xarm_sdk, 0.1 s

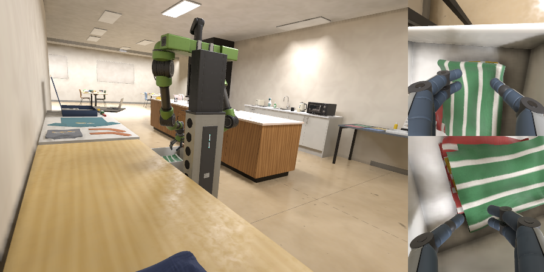R 239 -110 707, 36 22 -91, 93 -16 33, 38, tips 0 -28 146, 12 27 147, -12 27 147. L 461 -108 741, 28 32 -91, -3 -94 -34, 45, tips 0 32 146, 12 -31 147, -12 -31 147. Base. Camera -1294 899 1309, 78 -59 -21, -59 -80 7
right.set_servo_cartesian([238.9, -110.5, 706.6, 159.9, -15.1, 86.0])
right.set_gripper_position(255)
right.move_thumb(0.0, -28.2, 145.9)
right.move_index(11.5, 26.7, 147.0)
right.move_middle(-11.5, 26.7, 146.8)
left.set_servo_cartesian([461.0, -107.8, 741.0, -159.6, -14.7, -6.9])
left.set_gripper_position(307)
left.move_thumb(0.0, 31.9, 145.8)
left.move_index(11.5, -30.7, 146.7)
left.move_middle(-11.5, -30.8, 146.9)
base.move(0.0, 0.0, 0.0)

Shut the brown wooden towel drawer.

right.set_servo_cartesian([240.9, -111.4, 709.8, 159.4, -15.2, 86.8])
right.set_gripper_position(256)
right.move_thumb(0.0, -28.3, 145.9)
right.move_index(11.5, 26.8, 146.9)
right.move_middle(-11.5, 26.8, 146.8)
left.set_servo_cartesian([461.7, -107.0, 743.1, -159.6, -14.7, -6.9])
left.set_gripper_position(309)
left.move_thumb(0.0, 31.7, 145.8)
left.move_index(11.5, -30.9, 146.7)
left.move_middle(-11.5, -31.0, 146.8)
base.move(-0.1, 0.0, 0.0)
